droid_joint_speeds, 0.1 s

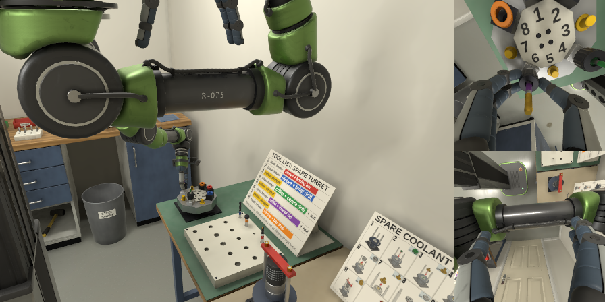R joints 1 79 130 0 111 0, 258 -221 1616, 0 0 -100, 100 0 0, 126, tips 0 -75 146, 12 74 147, -12 74 147. L joints 43 36 38 14 -111 21, 467 550 917, 1 0 -100, -44 -90 0, 23, tips 0 21 145, 12 -20 146, -12 -17 146. Torso joints 812. Base. Camera 85 -691 1639, 41 82 -39, 90 -44 0

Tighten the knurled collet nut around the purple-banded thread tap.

[0.01, 0.01, 0.01, 0.01, -0.01, -0.01, 0.00, 0.000, 0.000, 0.000, 0.000, 0.000, 0.000, 0.000, 0.000, 0.000, -0.25, -0.05, 0.09, -1.30, 0.07, -1.98, 0.93, 0.000, 0.000, 0.000, 0.000, 0.000, 0.000, 0.000, 0.000, 0.000, 0.000, 0.000, 0.000, 0.00]
